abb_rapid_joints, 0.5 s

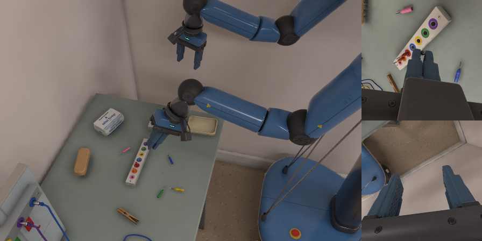R joints -15 32 84 1 -111 125, 606 -72 138, 8 4 -100, 94 -33 6, 60. L joints -4 16 88 -20 -76 -57, 639 255 62, 48 31 -82, -73 -39 -56, 6. Torso joints 681. Camera 357 895 955, 19 -63 -75, -97 -26 -2
T_ROB_R: MoveAbsJ [-14.9,31.8,84.0,1.1,-110.6,124.8], vmax, fine, tool0;
T_ROB_R: g_MoveTo 60.0;
T_ROB_L: MoveAbsJ [-3.7,16.1,87.7,-20.3,-75.8,-57.3], vmax, fine, tool0;
T_ROB_L: g_MoveTo 5.9;
Set_torso [680.9];

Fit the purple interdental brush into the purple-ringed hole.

T_ROB_L: MoveAbsJ [-2.3,17.2,88.0,-13.3,-77.3,-39.4], vmax, fine, tool0;
T_ROB_L: g_MoveTo 6.2;
